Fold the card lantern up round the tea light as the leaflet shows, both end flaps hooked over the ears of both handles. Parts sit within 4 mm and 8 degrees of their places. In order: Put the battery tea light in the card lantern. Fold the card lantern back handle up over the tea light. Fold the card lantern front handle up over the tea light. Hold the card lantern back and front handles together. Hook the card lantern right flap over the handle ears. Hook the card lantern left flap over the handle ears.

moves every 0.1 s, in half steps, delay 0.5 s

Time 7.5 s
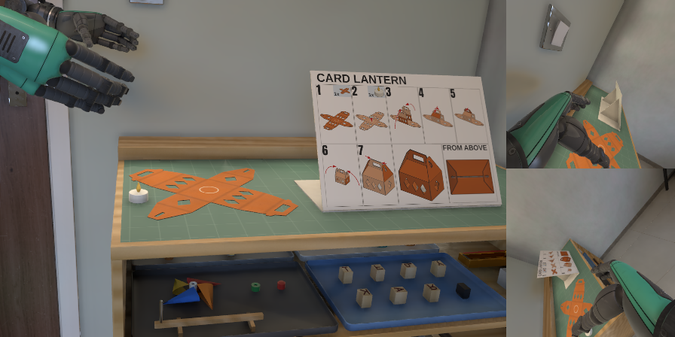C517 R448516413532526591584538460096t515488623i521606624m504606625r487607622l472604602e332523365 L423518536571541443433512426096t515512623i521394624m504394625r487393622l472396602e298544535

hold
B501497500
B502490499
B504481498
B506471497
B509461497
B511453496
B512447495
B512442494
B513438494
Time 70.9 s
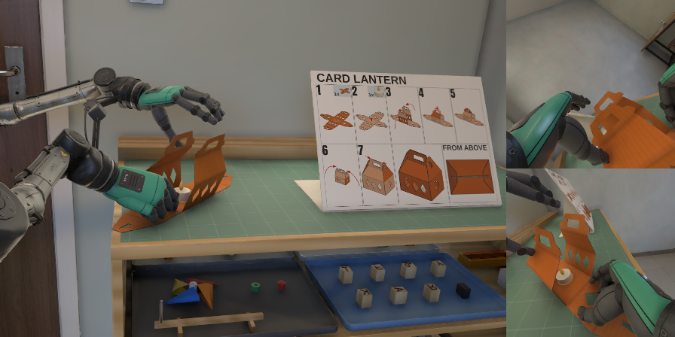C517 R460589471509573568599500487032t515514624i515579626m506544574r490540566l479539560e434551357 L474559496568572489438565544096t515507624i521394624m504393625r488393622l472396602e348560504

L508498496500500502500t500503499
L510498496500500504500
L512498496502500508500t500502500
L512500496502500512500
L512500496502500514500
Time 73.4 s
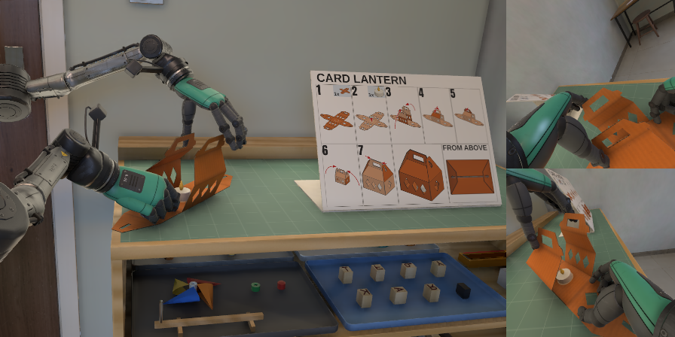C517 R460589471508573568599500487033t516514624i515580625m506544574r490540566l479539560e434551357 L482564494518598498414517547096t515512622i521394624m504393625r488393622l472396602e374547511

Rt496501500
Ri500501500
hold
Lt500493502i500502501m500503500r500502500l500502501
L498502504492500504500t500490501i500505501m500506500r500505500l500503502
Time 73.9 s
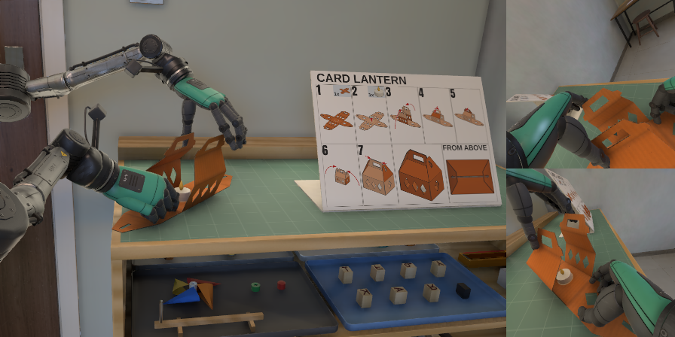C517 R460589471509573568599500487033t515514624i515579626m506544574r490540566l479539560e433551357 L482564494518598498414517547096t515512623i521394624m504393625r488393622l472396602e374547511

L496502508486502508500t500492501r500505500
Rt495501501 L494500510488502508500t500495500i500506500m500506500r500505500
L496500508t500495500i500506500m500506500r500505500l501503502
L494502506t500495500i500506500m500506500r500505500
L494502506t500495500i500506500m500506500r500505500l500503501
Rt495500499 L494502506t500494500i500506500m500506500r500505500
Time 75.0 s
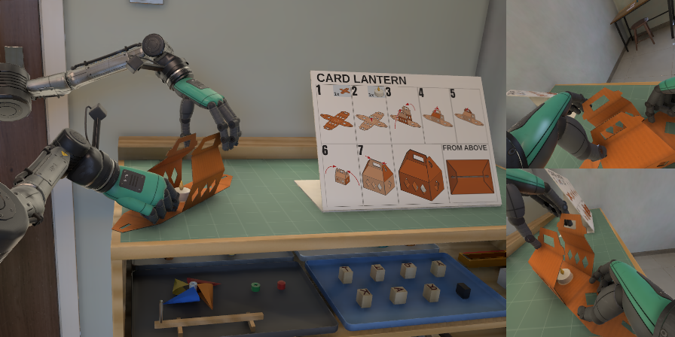C517 R460589471508573568599501487032t516515625i515580626m506544574r490540566l479539560e434551357 L479564495514599491413517547076t516498624i521408625m504407625r488405622l472403606e374546512

L494502506t500496500i500505500m500505500r500505500l500501500
Ri500500499 L496500504t500496500i500505500m500505500r500505500l500506500
L496500504t500496500i500505500m500505500r500505500l500505500
Ri500499500 L494502504t500496500i500505500m500505500r500505500l500501499
L494502506t500496500i500505500m500505500r500505500l500503500
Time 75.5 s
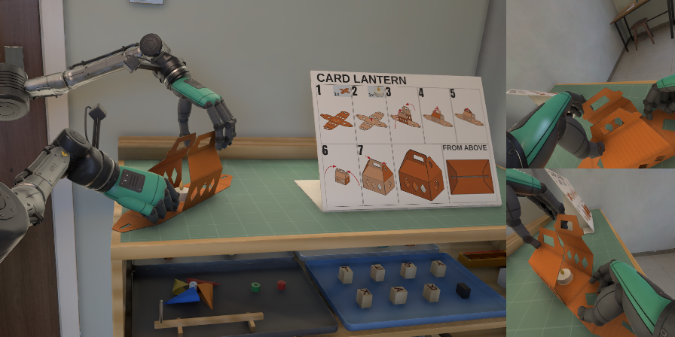C517 R460589471508573568599500487033t515514625i515580626m506544574r490540566l479539560e434551357 L478564496514599491413517547059t515490624i521417625m504415625r488413622l473413609e372546512

L494502506500500502500t500496500i500505500m500505500r500505500l500505500
Rt496500499 L496502504t500496500i500504500m500505500r500505500
L496502504502500502500t500496500i500504500m500504500r500505500l500504500
L496502504502500502500t500496500i500504500m500504500r500505500l500505500
L494500504t499496500i500505500m500504500r500505500l500505500
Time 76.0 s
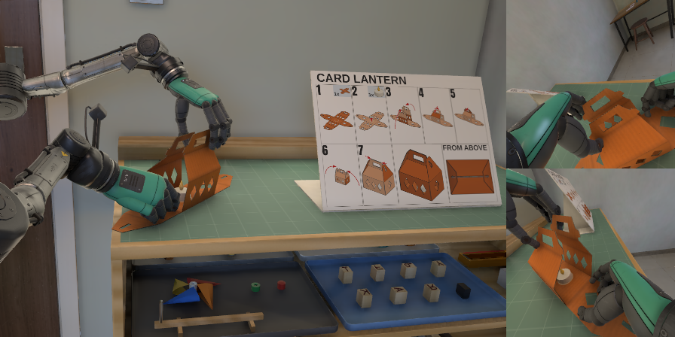C517 R460589471508573568599501487033t516514624i515579625m506544574r490540566l479539560e434551357 L476565497514599491413517547046t515485624i521425625m504423625r488421622l473415609e371546513

L494500504500500502500t499496500i500505500m500504500r500505500l500504500
Rt496501500 L494502504t500496500i500505500m500504500r500505500l500505500
R498510500i500501500 L494502504502500502500t500495500i500505500m500504500r500505500l500505500
L494502504502500502500t500495500i500505500m500504500r500505500l500505500
L496500504t500495500i500505500m500504500r500505500l500505500
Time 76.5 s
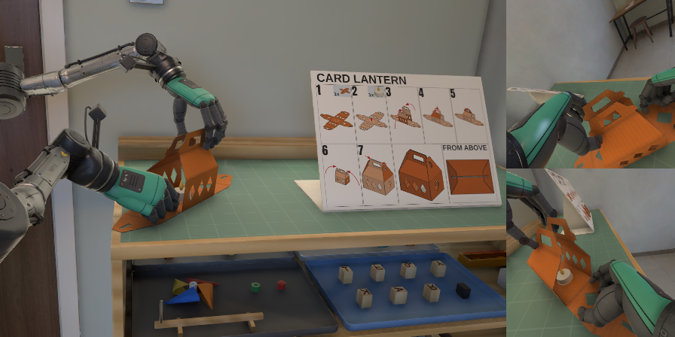C517 R460589471509573568599500487033t516514624i515579625m506544574r490540566l479539560e434551357 L475565499513599492413515547033t516479624i521432625m504430625r488429622l472424609e370546514

R500510500 L496500504500500504500t500495500i500505500m500504500r500505500l500505500
Rt495500501 L494500504t500495500i500506500m500505500r500505500l500505500
L494502504t500495500i500506500m500505500r500505500l500505500
L494502504502500502500t500500499i500500499m500505500r500505500l500505500
Rt495500500 L496500504t500501500m500505500r500505500l500506500
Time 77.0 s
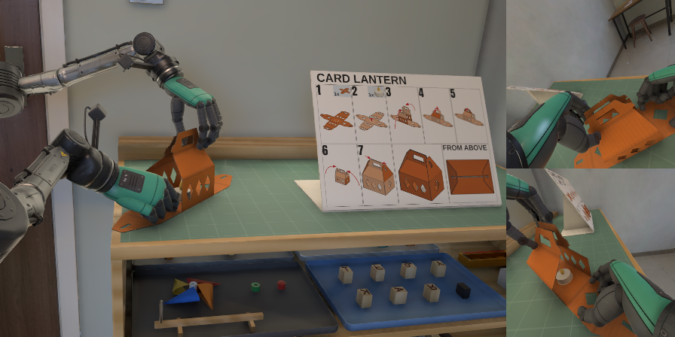C517 R460589471509573568599500487033t516515624i515580625m506544574r490540566l479539560e433551357 L473565499511599493413513547020t515473624i521440626m504437625r488437622l472432609e369546514

L498500504m500505500r500505500l500506500
Ri500499500 L498500502500500502500t500499500i500500501m500501500l501506500
Lt501485496i499507498m500502498l501505500
Rt495499499 Lt503471488i499515494m501506496
Lt505465482i499519490m501510494
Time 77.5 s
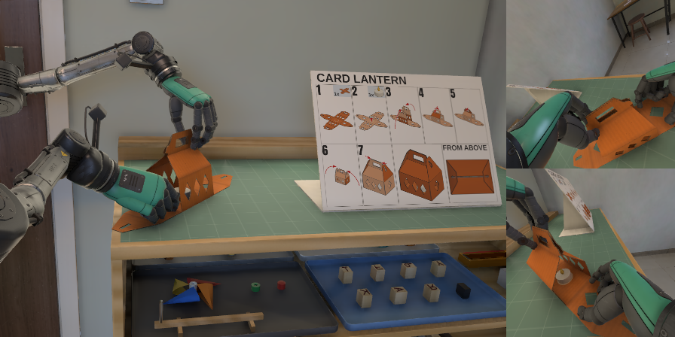C517 R460589471508573568599501487032t516515625i515580625m506544574r490540566l479539560e434551357 L471565500509599494412511547009t515469624i521444625m504445625r488446622l472441609e368545515

Lt504472485i499518491m501511494
Lt503473486i499520490m500513494r500502500l500501500
Li499521490l500502500
Lt503475487i499519491m501512494
L504504500500500498500t503479490i499517492m504510494
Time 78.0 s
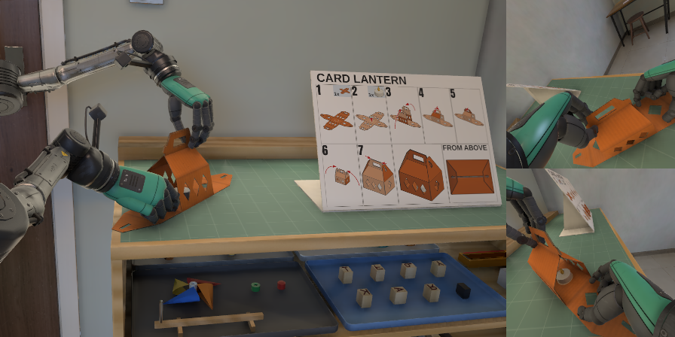C517 R460589471508573568599501487033t516514625i515579625m506544574r490540566l479539560e434551357 L471565500508599494412510547000t516459622i521447624m504447624r488449622l473448609e368545515

L506506500498500496500t502481492i499515493m503509495
Ri499500501 L508510498t502484493i500514494
L508510496498500496500t501485494i501513494m500508495
Lt501485494i502512495m501508496
L502506500t501486495i499511495
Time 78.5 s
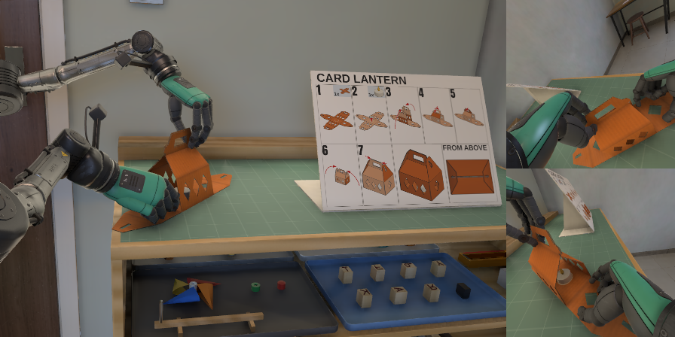C517 R460589471508573568599501487033t516514624i515579625m506544574r490540566l479539560e434551357 L471565500508599494412510547000t515459622i520448625m502448625r488451622l473450609e368545515

Lm501507496
Ri499501499 Lt501487495
Rt495500500
hold
hold
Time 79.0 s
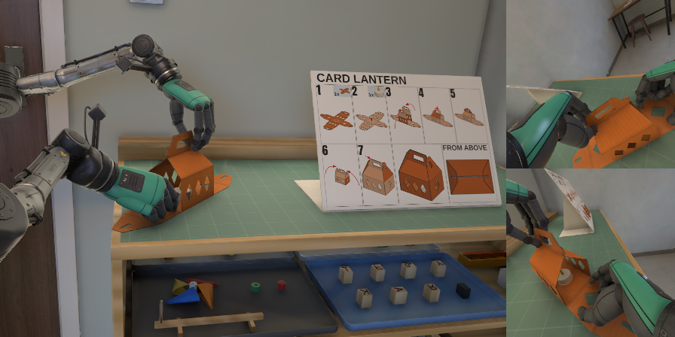C517 R460589471509573568599500487033t515514624i515579626m506544574r490540566l479539560e433551357 L472566500511599493413513547000t515460622i521448625m504448625r488451622l473450609e368546514

L502506500496500494500t501488495
L504506500492500488500
hold
Ri500499500 L502506500496500494500
hold
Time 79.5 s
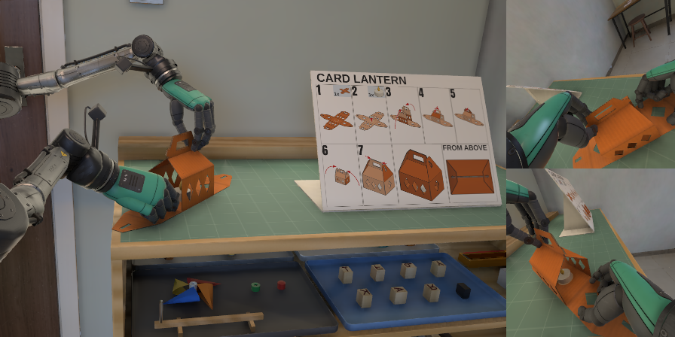C517 R460589471508573568599500487032t515515624i515580625m506544574r490540566l479539560e434551357 L472566500511599493413513547000t515461623i520448624m504448625r488451622l473450609e368546514

hold
hold
R500500498t495497500i500502500
R498492494 Lt500488496i501510496
R500482494t495496500
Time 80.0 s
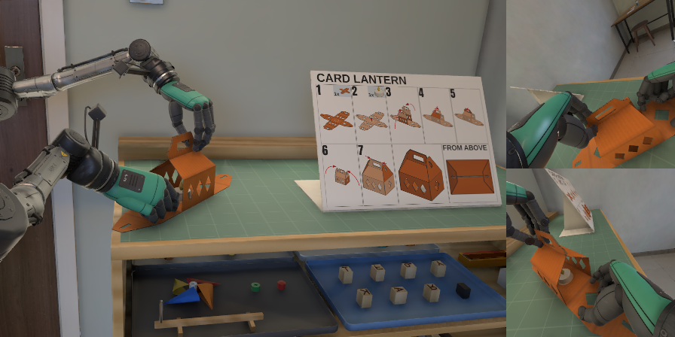C517 R460589471508573568599500487032t515515624i515580625m506544574r490540566l479539560e434551357 L473567499518598489414521547000t515461622i520448624m504448625r488451622l473450609e365548514

R500478494t499498500
R500482496t503500500
Rt504501500
hold
hold
R472500478506512498500t501502500i500497500e490512490 L500500500502500504500
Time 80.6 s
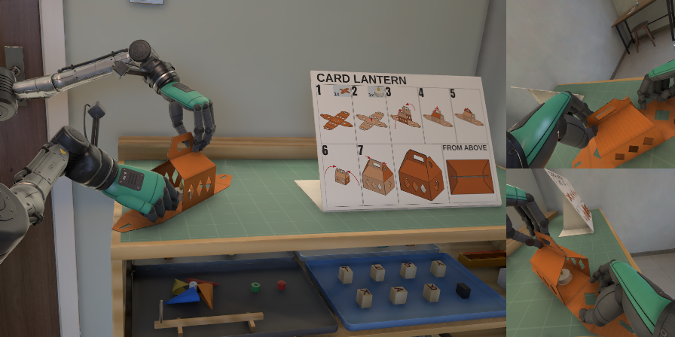C517 R460587470508574567599501487037t511511624i515581625m506544574r490540566l479539560e434551356 L473567499517598489414521547000t515461623i522448625m504448625r488451622l473450609e365548514

R444498456512526496500t500508500i500491500e476528480 L498498500504500508500
R428498444516532496500t500512500i500488500e466540478 L492496496506504508500t499487496i498512495m501509496r500501500l500501500
R428496444516534494500t500511500i500488500e462542484 L486496494504510504500
R428496444516534494500t500511500i500488500e458540488 L484500494502510502500
R430498444516534494500t500510500i500495500 L488504496500506500500t500485495r500501500
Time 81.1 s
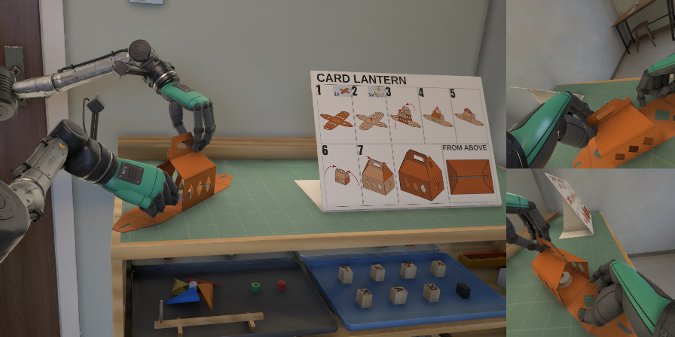C517 R459585468510573568599500485035t515512625i515581625m506544574r490540566l479539560e434551355 L473567500517598489414520547000t515461623i522448625m504448625r488451622l473450609e366548514

R436506450516532496500t500504500i500495500e440548490 L492508498
R446518458516528496500t500500499i500499500e424554486 L496510498
R464542472514518494500t501507498i502490498m500500499r500500499l500500499e420550478
R482556484512508494500t500502500i500499500m499500500r500500501l500499500e428538472
R492546492t501505499i501494498m500500499r500501500l500500499e456522480
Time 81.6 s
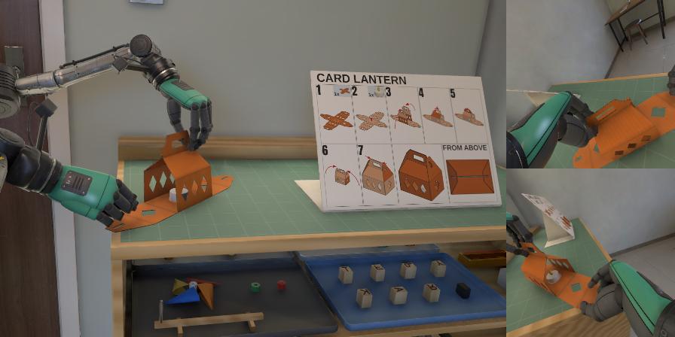C517 R443584456531564571592499460012t515527625i515564625m506544574r490540566l479539560e424561351 L470566499512599491416515551000t515462624i521449624m504449625r488452622l473451609e366546515

Rt499498501i499504501m500500501r500500501l500500501e482508490
hold
Lt502485494
hold
hold
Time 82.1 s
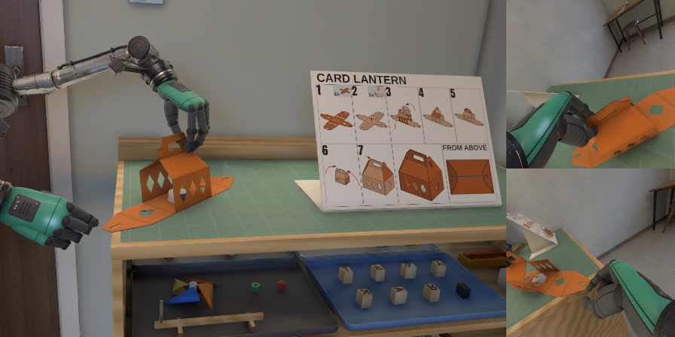C517 R434593448545554571584500446003t515534624i516558625m506544574r490540566l479539559e408571346 L470567499512599491416515552000t514462624i521449625m504449625r488453622l473451609e365546515

L504502496500500502500
L508500494
L512500492502500504500
L510500492502500504500
hold
L502502498
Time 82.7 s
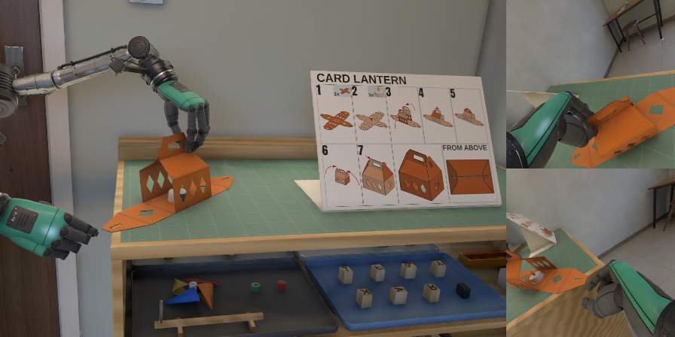C517 R434593448545554571584500446006t515532625i515561626m506544575r490540566l479539560e408571346 L470567499512599492416515552000t515462623i521449625m504449625r488453622l473451609e366546515

R500500500 L500502500500500500500
hold
hold
R514504506500500498500 L502502498502500502500
R526504510 L502502498502500504500
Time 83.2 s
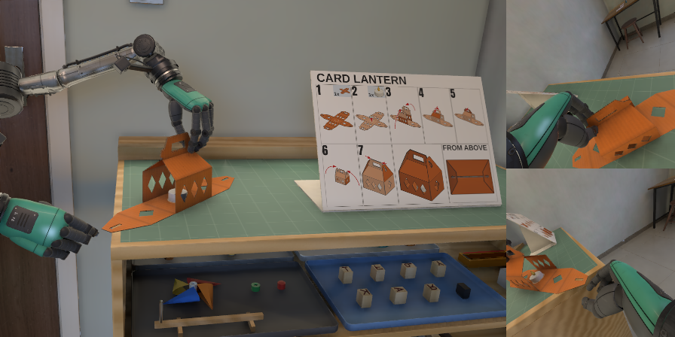C517 R434593448545554571584501446006t515532625i515561626m506544575r490540566l479539560e408571346 L472567497509599493416512552000t515462623i521449625m504449625r488453622l473451609e368546514

R526492512498500498500 L504502498502500506500
R518476508 L502502500502500506500
R514460508
R518452510e516492512
R526444516504500498500e522490516
R532438522506500496500e524488522
R536436530508500496500e522488528
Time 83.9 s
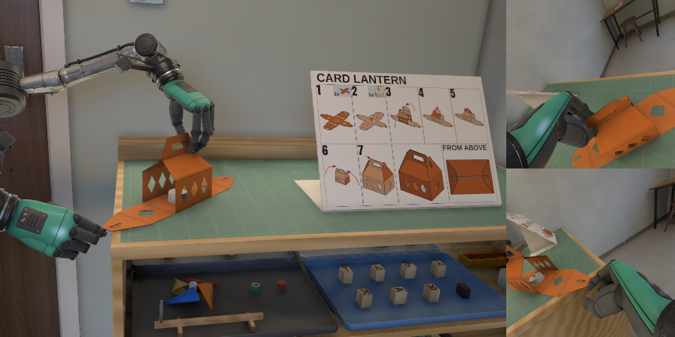C517 R438593449546554571584499446006t515532625i515561626m506544575r490540566l479539560e409571347 L472567497506600494415509553000t515462623i521450624m504449625r488453622l473451609e371545514

R538436536508500494500e520486534
R538442546510500494500e518486542
R538446552510500492500e518486548
R538456558510500492500e516484550
R538468560510500494500e512484550
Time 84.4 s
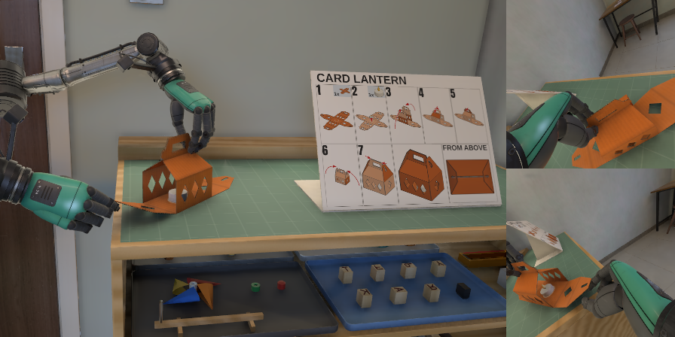C517 R445578454547550573584499446006t515532625i515561626m506544575r490540566l479539560e414568352 L472567497506600495415508553000t515462624i521450624m504449625r488453622l473451609e371545514

R536480554510500496500
R528488544506500496500
R520496532
R514498524
R512502516
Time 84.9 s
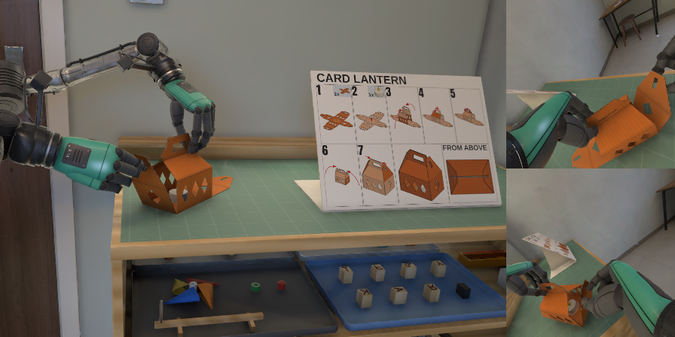C517 R454566466549542576584499446006t515532625i515561626m506544575r490540566l479539560e418564363 L472567497506600495415508553000t515462624i521450624m504449625r488453622l473451609e371545514

R510502514
hold
Rt501500500 L500500498500500500500
hold
hold
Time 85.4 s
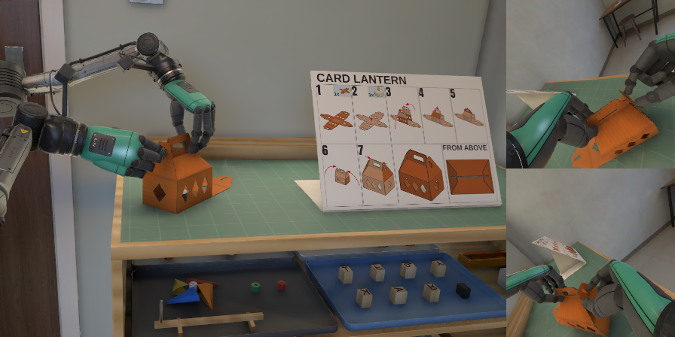C517 R460564475550538577584499446006t515532625i515561626m506544575r490540566l479539560e418562370 L472567497506600495415508553000t515462624i521450624m504449625r488453622l473451609e371545514

R484506480i500501500
R466510458t501501500e496514458
R450514436498494502500e498518434 L500496498
R446514428496488504500e500516420 L498494498500498500500
R440518420492484506500e499514410 L496494500500490500500
R440516418492484506500t500499500 L492496500500478500500
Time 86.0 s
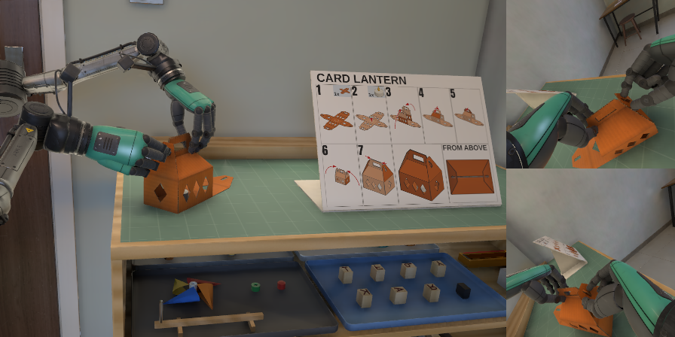C517 R460565476550538578584499446006t515532624i515561625m506544575r490540566l479539560e418562370 L472567497506600495415508553000t515462623i521450624m504449625r488453622l473451609e371545514

R438516418490482504500 L488498500500468500500
R440516424492484504500 L484498498500462500500
R460510450494488504500e496494442 L482498500500460500500
R484504478e502494476 L482498498500460500500
L484500498500460500500
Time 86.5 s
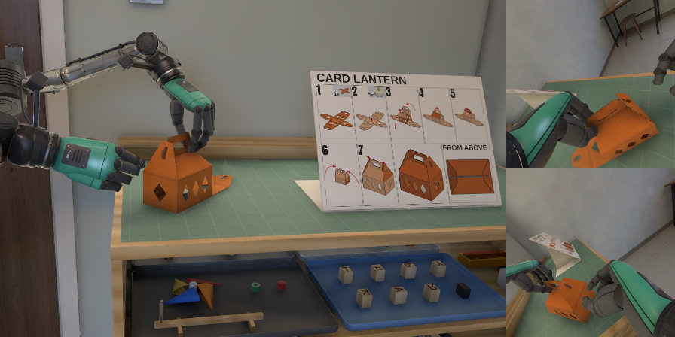C517 R448568460543543580588500453005t515533624i516561625m506544575r490540566l479539560e417566350 L471566497506600495413507549000t515462624i521450624m504449625r488453622l473451609e369545514

L484502498500460500500
L482500496500460500500
L482498494500460500500
L482498494500460500500
L482500494500460502500
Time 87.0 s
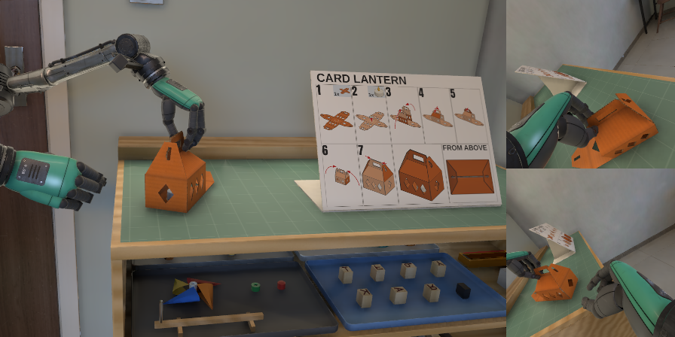C517 R438571447533548581592500462006t515532624i516561625m506544575r490540566l479539560e416566338 L467566497507600498402507518000t515462624i521450624m504449625r488453622l473451609e361546516

L484500494500460502500
L484500494500460500500
L482502494500460500500
L482500492500460500500
L484500492500460502500
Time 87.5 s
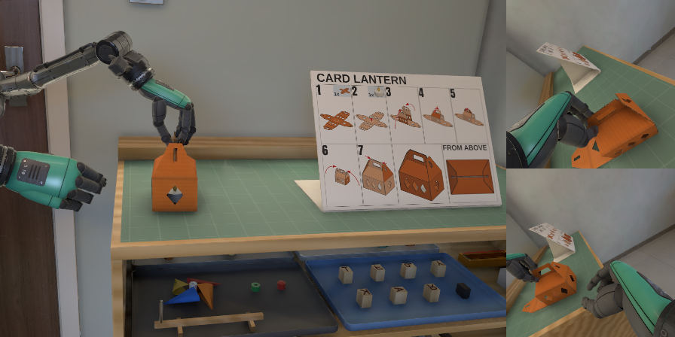C517 R438571447533548581592500462006t515532624i516561625m506544575r490540566l479539560e416566338 L463566496508600500402508483000t515462624i521450624m504449625r488453622l473451609e359549514

L484500490500460502500
L486500492500462502500
L488498492500466500500
L492500494500474500500
L494502494500484502500
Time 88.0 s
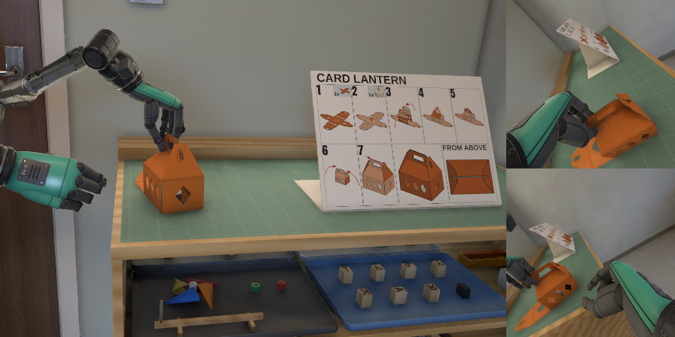C517 R438571447533548581592500462006t515532624i516561625m506544575r490540566l479539560e416566338 L459566495508600503414508450000t515462624i521450624m504449625r488453622l473451609e361553511

L496504498500492502500
L498504500
hold
L500502500
hold
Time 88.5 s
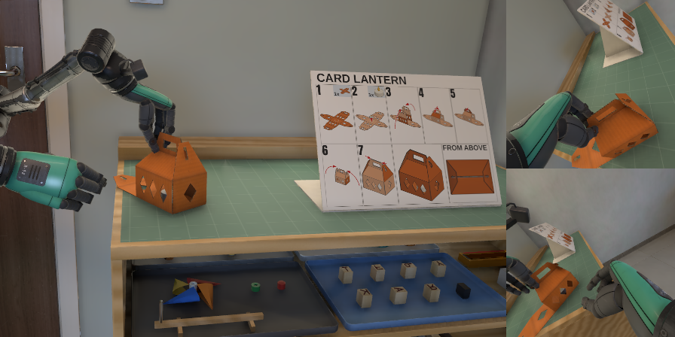C517 R438571447533548581592500462006t515532624i516561625m506544575r490540566l479539560e416566338 L456566493506600504432508427000t515462624i521450624m504449625r488453622l473451609e366556506

hold
Lt501492497i499505498m500504498
Lt501500500i500501500m500501500
Lt500501500i500499500m500499500r500499500l500499500
Lt500501500i500498500m500498500r500498500l500498500
Lt500502500i500498500m500497500r500497500l500497500
Lt500503500i500497500m500497500r500496500l500496500
Lt500510500i500490500m500488500r500490500l500490500
Lt500516500i500485500m500487500r500480500l499484500
Lt500512500m500488500l500485500
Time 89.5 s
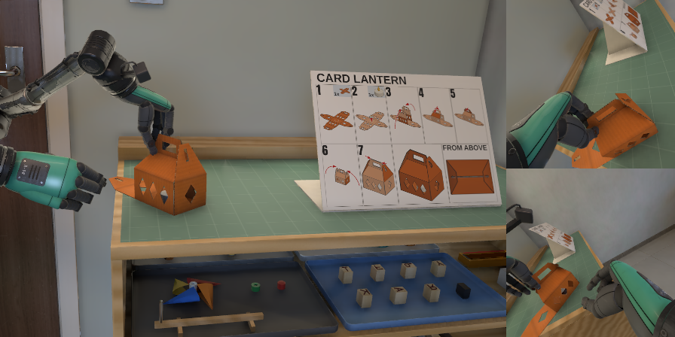C517 R438571447533548581592500462006t515532624i516561625m506544575r490540566l479539560e416566338 L455567493506600504433507426001t516464624i521448625m504448625r488452622l473450609e366556506

Lt500503501r500490500l500490500
Lt500497501l501495500
hold
Ll500499500
Li500499501
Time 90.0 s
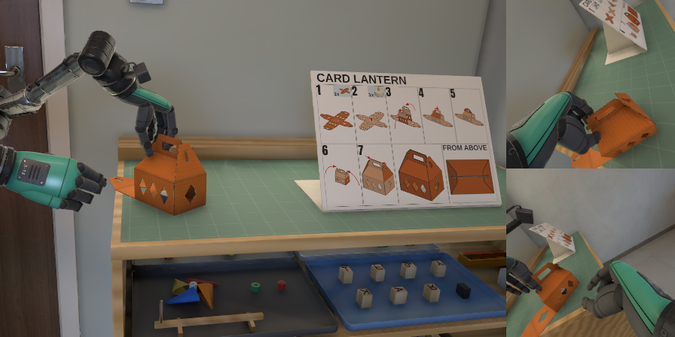C517 R438571447533548581592500462006t515532624i516561625m506544575r490540566l479539560e416566338 L455567493506600504433507426032t515479624i521432625m504433625r488431622l472432609e366556506

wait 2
L500498500
L500494500
L496482502502502500500
L490466506502506498500
L482450516504516496500
L472440526506528496500
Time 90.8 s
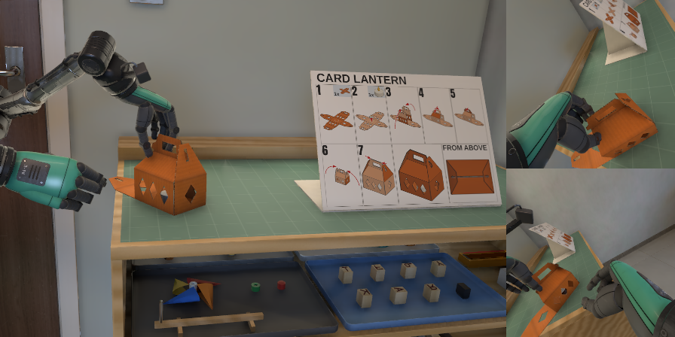C517 R438571447533548581592500462006t515532624i516561625m506544575r490540566l479539560e416566338 L455567493506600504433507426030t515476625i521430626m504431625r488430622l472428609e366556506

L472446526506528496500
L482470514504516498500
hold
hold
L502500500500500500500
